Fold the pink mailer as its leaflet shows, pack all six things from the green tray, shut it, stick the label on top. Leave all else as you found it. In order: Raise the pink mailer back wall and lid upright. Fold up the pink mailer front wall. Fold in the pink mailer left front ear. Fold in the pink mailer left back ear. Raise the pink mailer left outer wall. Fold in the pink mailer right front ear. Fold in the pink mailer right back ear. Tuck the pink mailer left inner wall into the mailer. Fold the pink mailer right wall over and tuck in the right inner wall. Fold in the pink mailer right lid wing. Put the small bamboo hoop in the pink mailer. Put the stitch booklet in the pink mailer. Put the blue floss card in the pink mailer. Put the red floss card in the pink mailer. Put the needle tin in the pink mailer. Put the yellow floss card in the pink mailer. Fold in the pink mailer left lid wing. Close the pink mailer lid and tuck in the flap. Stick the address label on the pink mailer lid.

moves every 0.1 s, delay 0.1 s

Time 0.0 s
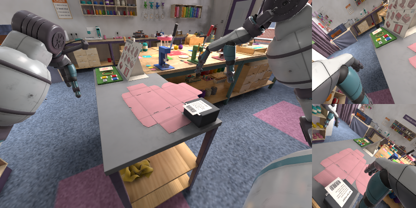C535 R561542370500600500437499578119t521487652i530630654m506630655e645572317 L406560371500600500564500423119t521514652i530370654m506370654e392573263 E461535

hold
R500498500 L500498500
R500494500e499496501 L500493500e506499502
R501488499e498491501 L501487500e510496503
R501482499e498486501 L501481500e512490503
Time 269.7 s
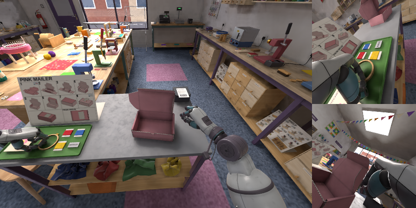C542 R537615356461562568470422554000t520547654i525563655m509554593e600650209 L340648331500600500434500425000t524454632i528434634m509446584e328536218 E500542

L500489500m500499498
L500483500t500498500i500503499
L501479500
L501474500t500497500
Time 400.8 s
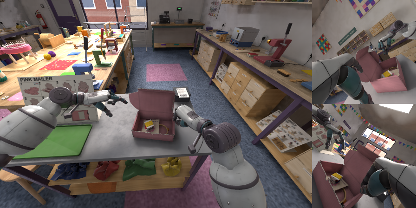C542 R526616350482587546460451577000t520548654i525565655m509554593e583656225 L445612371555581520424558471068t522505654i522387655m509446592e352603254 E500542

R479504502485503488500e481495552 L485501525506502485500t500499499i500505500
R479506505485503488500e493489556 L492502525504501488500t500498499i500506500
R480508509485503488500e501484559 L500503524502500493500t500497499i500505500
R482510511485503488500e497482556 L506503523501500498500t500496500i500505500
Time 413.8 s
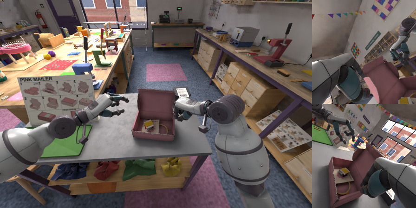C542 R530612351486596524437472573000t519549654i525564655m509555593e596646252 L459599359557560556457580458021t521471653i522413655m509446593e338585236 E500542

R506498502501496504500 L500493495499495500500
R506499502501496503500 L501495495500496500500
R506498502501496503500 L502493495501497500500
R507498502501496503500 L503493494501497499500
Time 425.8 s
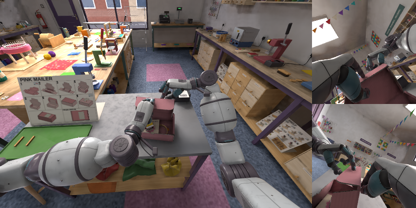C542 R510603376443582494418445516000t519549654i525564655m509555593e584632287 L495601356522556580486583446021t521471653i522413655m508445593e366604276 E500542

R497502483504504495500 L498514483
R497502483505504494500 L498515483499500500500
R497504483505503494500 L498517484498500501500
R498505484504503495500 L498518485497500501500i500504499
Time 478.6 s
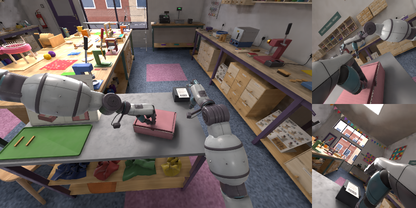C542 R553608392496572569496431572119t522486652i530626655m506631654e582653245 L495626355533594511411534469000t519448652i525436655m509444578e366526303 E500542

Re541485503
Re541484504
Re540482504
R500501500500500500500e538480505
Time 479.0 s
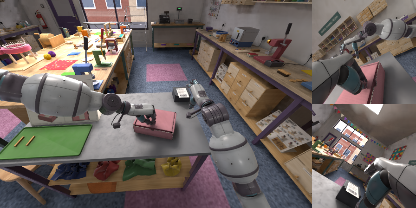C542 R553608393497572569496431572119t522486652i530626655m506631654e599647247 L494626355533594511411534469000t519448652i525436655m509444578e366526303 E500542

Re537479505
Re536478506
Re535476508
Re533475508
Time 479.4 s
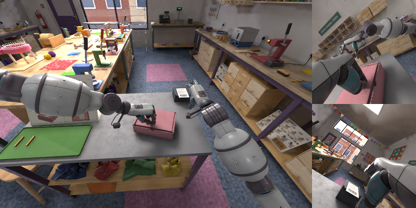C542 R553608393497572569496431572119t522486652i530626655m506631654e613639249 L494626355533594511411534469000t519448652i525436655m509444578e366526303 E500542

Re532474508
Re525478507
hold
hold
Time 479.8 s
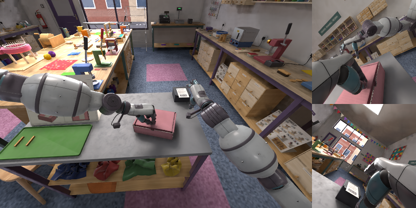C542 R553608393497572569496430572119t522486652i530626655m506631654e625629252 L494626355532594511411534469000t519448652i525436655m509444578e366526303 E500542

hold
Rt500505501i500501499m500499500 L498490501
R500502501t500509501i500498500m500495500 L495479504500501500500e492491491
R500510505503498501500t500511501i500495499m500492500 L488475512500503502500e488501488
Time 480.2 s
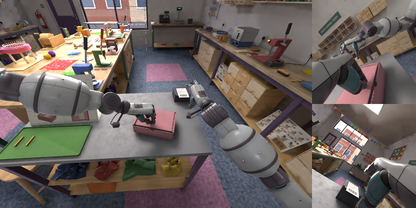C542 R553608392497572569496431572117t522489653i530624655m506630654e626628252 L494624355533594511411534469000t519448652i525436655m509444578e365525302 E500542

R499520509506496501500t500511500i500495499m500490500 L481482519500506504500e487513489
R499528512508495501500t499510500i500495498m500490500 L476489524499507504500e490518492
R499526515509495501500t499510500i500494499m500490500 L476490527499508504500
R499527515508495501500t500510500i500492500m500489500 L476491527499509505500
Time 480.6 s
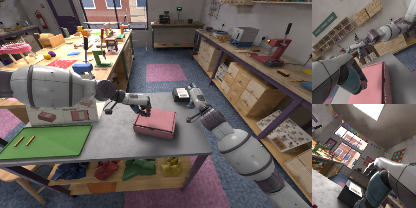C542 R553616397492566575493425565093t521503653i529616655m506618654e624632249 L486617363529595508407530477000t519448652i525436655m509444578e361528298 E500542

R499527514507495501500t500511500i500490500m500489500e482517492 L476493526499509505500
R500520514506497501500t500511500i500490500m500489500e484513497 L476491527499508505500
R500515514t500510500i500490500m500489500e487509503 L476492527498508505500
R499510515t500509500i500490500m500489500e488505507 L477491527499508505500
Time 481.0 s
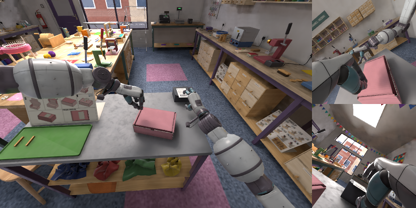C542 R552625403487559580490419558067t521516653i529604654m506603654e617637245 L475613374523597503403523488000t519448652i525436655m509444578e360532298 E500542

R499511515t500508500i500489500m500489500 L478493524499508505500
R499508515t500508500i500489500m500490500 L486494516
R499507514t500508500i500489500m500490500 L495498506
R500503514t500508500i501495500m500495500 L500501500500500501500
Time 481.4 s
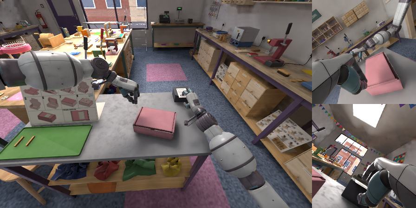C542 R552629409487559580490419558043t521527653i529590655m506590654e613639249 L468611382518598500402518497000t519448652i525436655m509444578e364532301 E500542

R499500513t500502500i501495500m500495500
R499500513t500503500i500496500m500496500 L500500500
R499501512i500497500m500499500
R500500508t501514497i500492498m500496499
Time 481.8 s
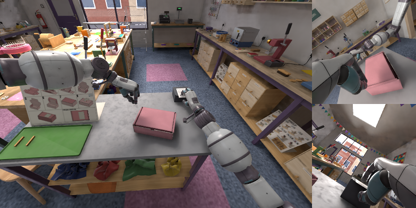C542 R551629415487559580490419558031t521532653i530583655m506583654e610639253 L468611382518598500402518497000t519448652i525436655m509444578e364532302 E500542

Rt500501500i500499500m500499500
Rt500505499i500496499m500497499
Rt500495501i500503501m500501500
R500500500
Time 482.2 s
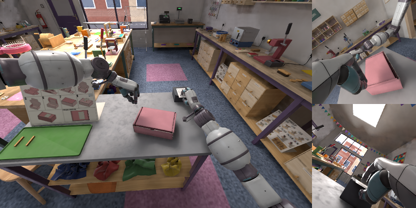C542 R551629416487559580490419558021t522538652i530579654m506581654e610638255 L468611382518598500402518497000t519448652i525436655m509444578e364532302 E500542

Rt500496501m500501501
Rt500502500i500497500m500497500
R500502500t500504500i500495500m500496500
R500502500t500505500i500495500m500495500
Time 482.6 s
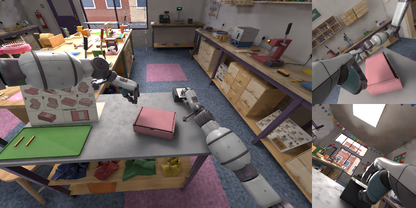C542 R551629416487559580490419558024t522536653i530580655m506580654e610638255 L468611382518598500402518497000t519448652i525436655m509444578e364532302 E500542

Ri500495500m500496500
Rt500503500i500495500m500496500
Rt500503500i500495500m500496500
Rt500504500i500495500m500496500
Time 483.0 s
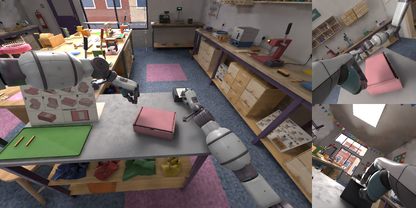C542 R551630416487559580490419558013t522540653i530573655m506575654e610639255 L468611382518598500402518497000t519448652i525436655m509444578e364532302 E500542

Rt499504500i500499500m500496500
Rt499504500m500495500
Rt500504500m500501500
Rt500504500
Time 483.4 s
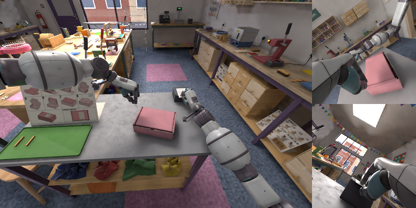C542 R551629416487559580490419558006t521545653i530572655m506572655e610639255 L468611382518598500402518497000t519448652i525436655m509444578e364532302 E500542

R501501500t500501500i500499500m500498500
Rt500503499i500496499m500496499
Rt501505498i500494498m500495498
R500500500
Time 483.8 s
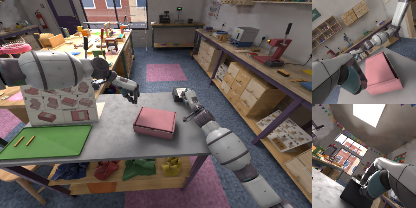C542 R551630416487559580490419558004t521547653i530571655m506572655e610639255 L468611382518598500402518497000t519448652i525436655m509444578e364532302 E500542

R500495498t500506498m500495498
R500489496
R500484493t500504499i499495499
R500480490m500498500
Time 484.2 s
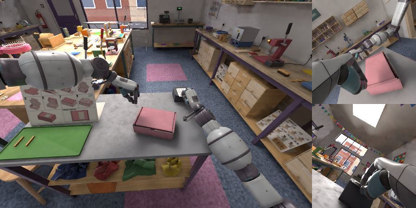C542 R551627415487559580490419558000t521550652i530569654m506569654e611638255 L468611382518598500402518497000t519448652i525436655m509444578e364532301 E500542

R500476487
R501473485i500498499
R501472483t501504499i500498499e523486498
R501474483e522486498 Le501496501
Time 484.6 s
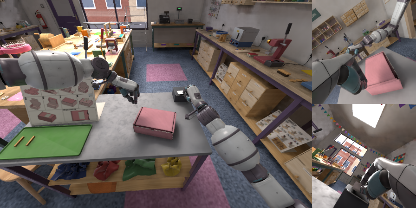C542 R552617410487559580490419558000t521550652i530567654m506568654e616635254 L468611382518598500402518497000t519448652i525436655m509444578e364532302 E500542

R500483489e513491499
R500493496e504496499
Rt500503499i500497499e501499500
hold
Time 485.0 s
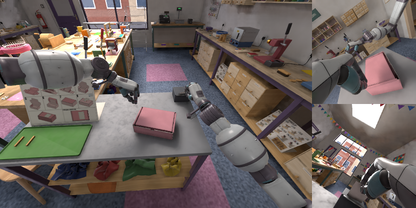C542 R552611406487559580490419558000t521550652i530567654m506568654e622631254 L468611382518598500402518497000t519448652i525436655m509444578e364531302 E500542

hold
hold
R500499500
R500499500
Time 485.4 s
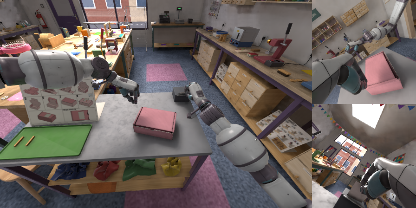C542 R552611406487559580490419558000t521550652i530567654m506568654e622631254 L468610382518598500402518497000t519448652i525436655m509444578e364531302 E500542

hold
hold
R497489489
R493480479
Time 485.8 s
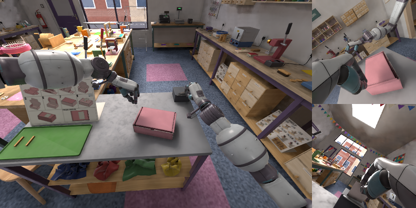C542 R552611406487559580490419558000t521550652i530567654m506568654e623630254 L468611382518598500402518497000t519448652i525436655m509444578e364531302 E500542

R484479472500502500500
R475486470500505500500
R466493470500507500500
R462497472500508499500
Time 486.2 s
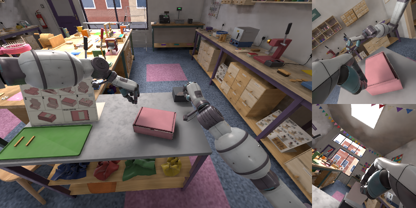C542 R544603394490558581493419558000t521550652i530567654m506568654e621633251 L467611382518598500402518497000t519448652i525436655m509444578e364531302 E500542

R460499473499509499500e453529496
R460499472500509500500e450527496
R460499471500508500500
R461502471500508500500
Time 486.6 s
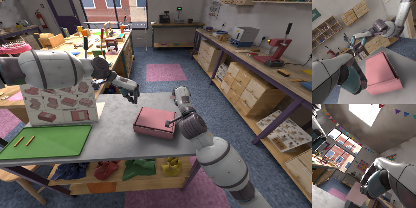C542 R529602382500559581500419559000t521550652i530567654m506568654e603644249 L468611382518598500402518497000t519448652i525436655m509444578e364531302 E500542

R463501472500507500500
R465504472500506500500e457516486 L500500500
R467504472500505499500
R470506473500505499500
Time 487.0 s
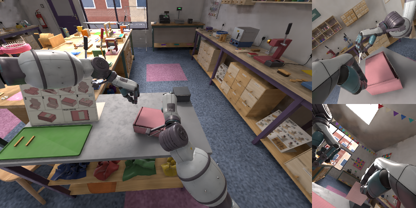C542 R514603371507559581505419558000t521550652i530567654m506568654e583653243 L468610382518598500402518497000t519448652i525436655m509444578e365531302 E500542

R475510476499504500500e479507488
R481515481500503500500e492503489
R490519486e501502485
R495521489501500500500e503503480
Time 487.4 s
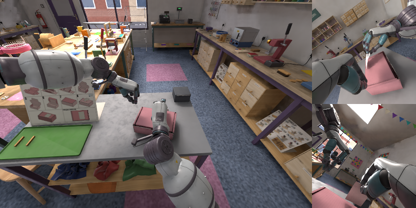C542 R505608361512558580508419558000t521550652i530567654m506568654e574656238 L468611382518598500402518497000t519448652i525436655m509444578e365531302 E500542

R498520489502500500500e507502479
R497519488504500499500e507502479
R497519489504500499500e508501480
R498517491503500499500e507501484
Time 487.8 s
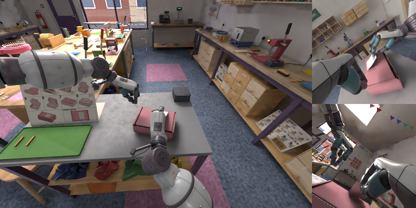C542 R504616357512555583507417555000t521550652i530567654m506568654e575657229 L468611382518598500402518497000t519448652i525436655m509444578e364531302 E500542

R499510495502500500500
hold
hold
hold
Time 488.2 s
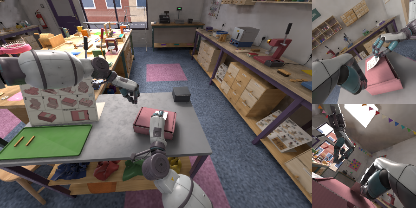C542 R503619355512553584507415552000t521550652i530567654m506568654e577657225 L468611382518598500402518497000t519448652i525436655m509444578e364531302 E500542

hold
hold
R500501500
hold
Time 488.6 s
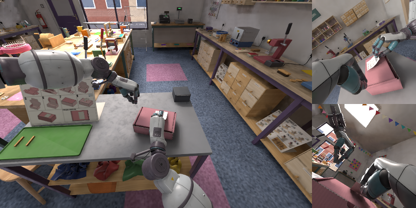C542 R503619355512553584507415553000t521550652i530567654m506568654e577657225 L468611382518598500402518497000t519448652i525436655m509444578e364531302 E500542

hold
hold
R498500499500501500500 L517504499500501501500
R497501499 L534507497500503501500
